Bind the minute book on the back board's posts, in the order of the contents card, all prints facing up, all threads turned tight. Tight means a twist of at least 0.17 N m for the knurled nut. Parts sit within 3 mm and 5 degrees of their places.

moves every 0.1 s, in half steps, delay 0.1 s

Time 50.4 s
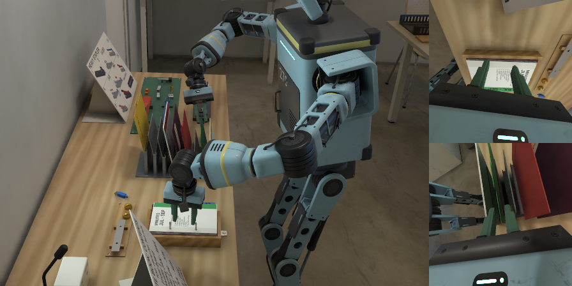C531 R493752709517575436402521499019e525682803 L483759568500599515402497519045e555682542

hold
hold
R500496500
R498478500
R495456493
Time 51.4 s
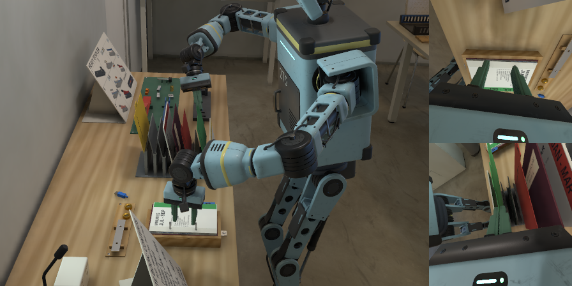C531 R490733700518573434403525502000e521676801 L483759568500599515402497519045e555682542

R457434440488518475500
R457444436488520471500
R462454434488520471500
R472466431488520471500
R486478431488520471500e470504457
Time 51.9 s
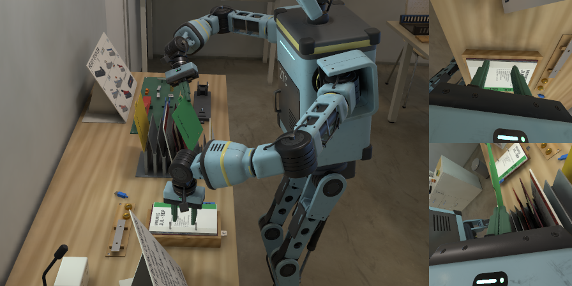C531 R479717683522561424414549514000e510675789 L483759568500599515402497519045e555682542

R500494430489518469500
R510508427491518469500
R523522426493520469500
R530528428495520469500
R538536433495520469500
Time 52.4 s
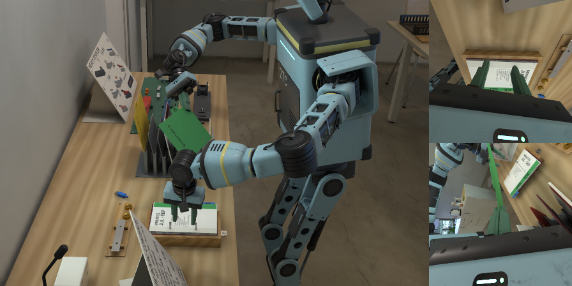C531 R481718663524547415436573523000e503680778 L483759568500599515402497519045e555682542

R544538436494522471500
R545540440494522471500
R547536442494522471500
R545532446496524472500
R543528450494526473500
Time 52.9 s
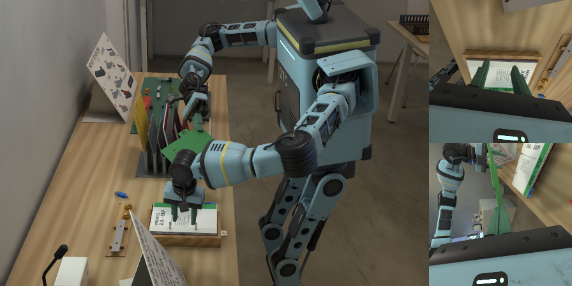C531 R493729645518537409464589529000e500688769 L483759568500599515402497519045e555682542

R538520453492528475500
R534514453492528477500
R524510452491530483500
R518512451491532487500
R510512453489534493500
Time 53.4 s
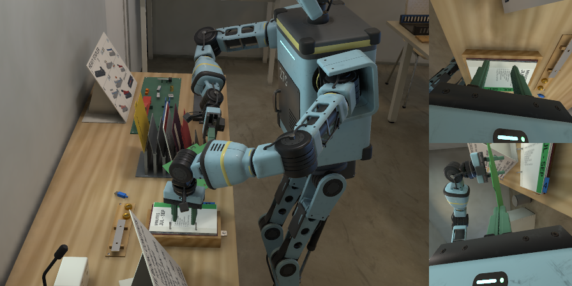C531 R502734632499529404492595529000e497689757 L483759568500599515402497519045e555682542

R504514454488536497500
R496518453488536501500
R488520455488534505500
R486526455489534507500
R488530459491532507500
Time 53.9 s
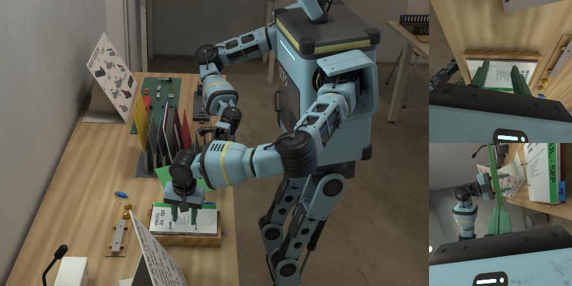C531 R501739619468518407500598519000e498701741 L483759568500599515402497519045e555682542

R497542468492530505500
R502552478492528505500
R507560487494526503500
R511560493496524502500
R510556495498518502500e543542468
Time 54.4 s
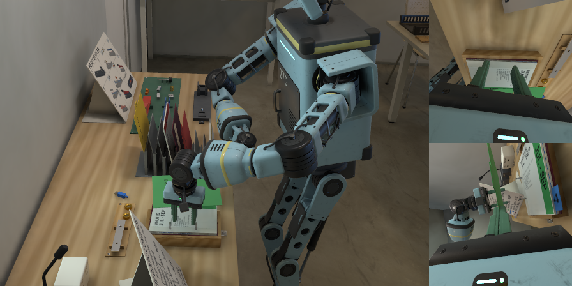C531 R501752612443510418500599512000e510720727 L483759568500599515402497519045e555682542

R507550493500514502500e535528469
R497538486
R492524481
R491510487
hold
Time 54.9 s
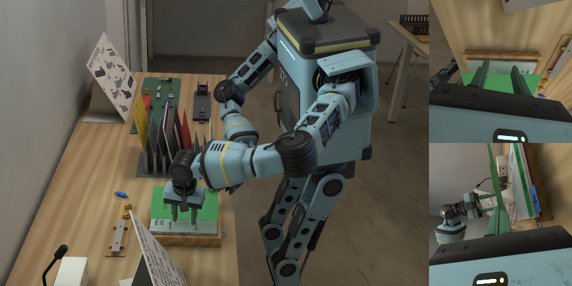C531 R502762609437509423499599512000e518727719 L483759568500599515402497519045e555682542

hold
hold
R498506496
R497512492500502500500
R499514492
R500512496
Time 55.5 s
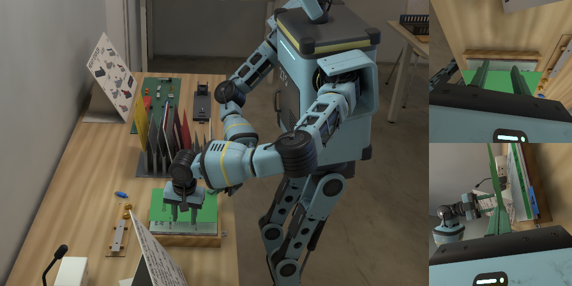C531 R501764608436509423500599512000e519727718 L483759568500599515402497519045e555682542

R500512498
R500514500
R502514500504500498500
R502514500508500499500
R500514498510500501500
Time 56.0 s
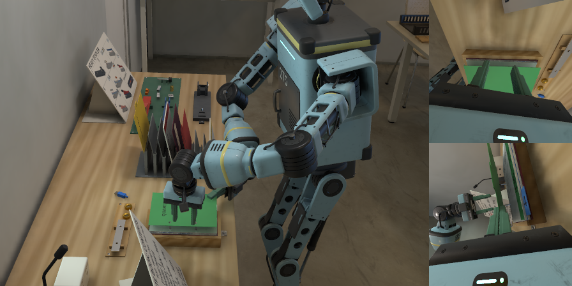C531 R501768607436510424500599513000e521729716 L483759568500599515402497519045e555682542

R498514498508500501500
R500508500
R500502500502500500500
R500500500
hold
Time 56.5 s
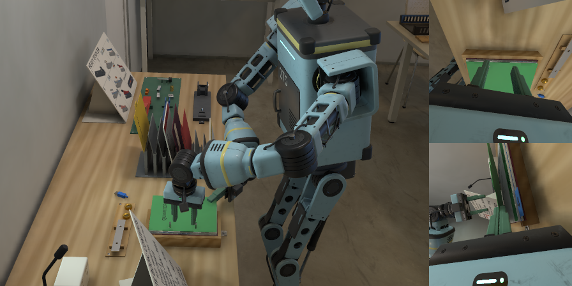C531 R501770607436515424500598519000e521729716 L483759568500599515402497519045e555682542

R500500500500500500518
hold
hold
hold
R504500500
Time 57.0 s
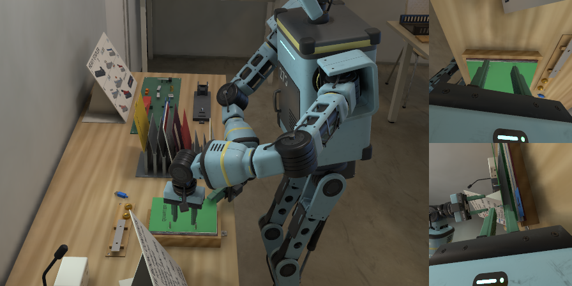C531 R501770607436515424500598519018e521729716 L483759568500599515402497519045e555682542

R518500502
R536500505e504506500
R553498509e510510503
R563494512500498500500e511512507
R549482514504490504500
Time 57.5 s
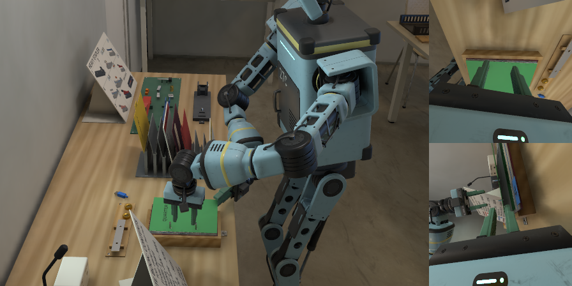C531 R508770608436515424500598519018e523730716 L483759568500599515402497519045e555682542

R527472512509482509500
R507456515511476513500
R496444518513470515500
R486436525515468515500e426424544
R479430532515468515500e426408548
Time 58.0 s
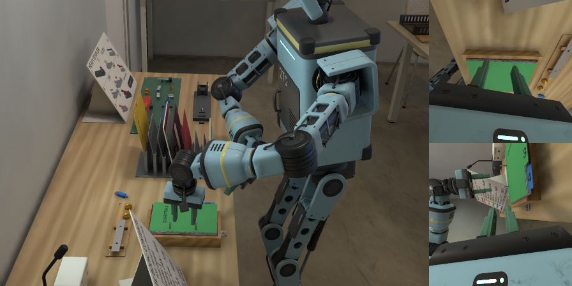C531 R515761612449516415487596526018e514723724 L483759568500599515402497519045e555682542

R470426542513468517500e431398556
R466426549513468517500
R463430559513468517500
R460432567513468517500
R461442577513468517500
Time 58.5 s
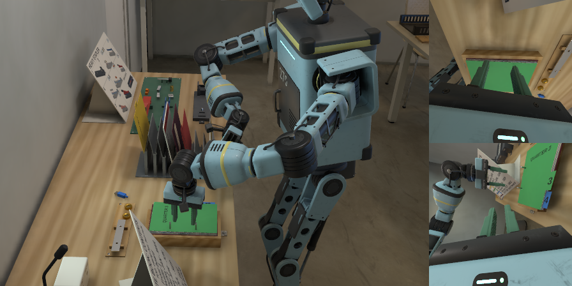C531 R507741624473522406464588531018e496696740 L483759568500599515402497519045e555682542

R462452585513470517500e501422602
R466464593514470519500e517440608
R471470598514472521500
R477476602516474521500
R481484607518474522500
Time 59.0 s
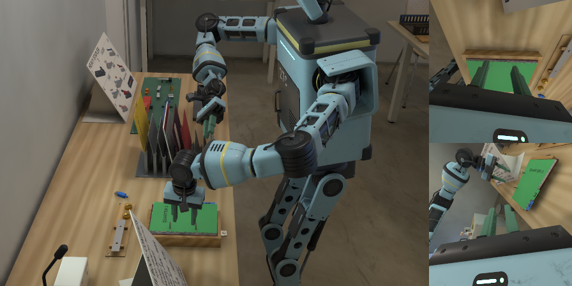C531 R498728648495531405441576528018e498677769 L483759568500599515402497519045e555682542

R486490609520476524500
R492496612520478524500
R494498612520478524500
R498504612520476522500
R499506608518476522500
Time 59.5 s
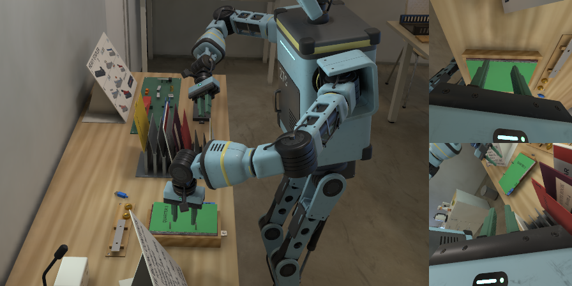C531 R495725678507548412421556525018e516678796 L483759568500599515402497519045e555682542

R501510606518476522500
R501516600520476522500
R502520593520476522500
R505526583518474520500
R506530573519474518500e525488516
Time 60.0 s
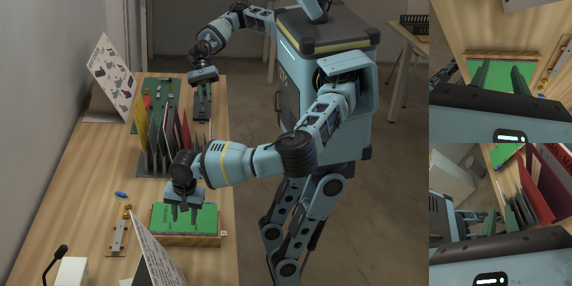C531 R496727703513563423408536514018e532675809 L483759568500599515402497519045e555682542

R505534555517478516500
R505538539513484513500
R509544517507490507500
R510546499
R507530493
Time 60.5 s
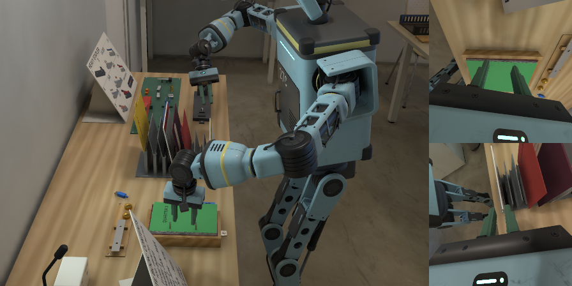C531 R498738719517575436402521499018e536674811 L483759568500599515402497519045e555682542

hold
R500500500
hold
R500504498
R503520488
R508538475
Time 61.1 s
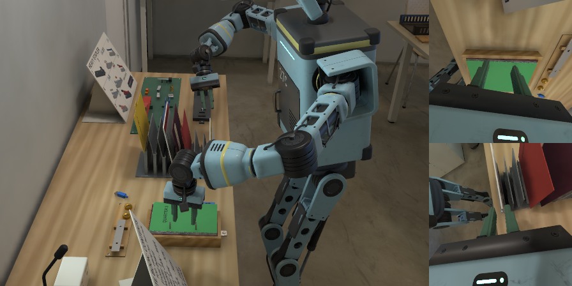C531 R499742718517575436402521499018e534675810 L483759568500599515402497519045e555682542

R511550467
R511550467500502502500
R508540475
R505526484
R503512492
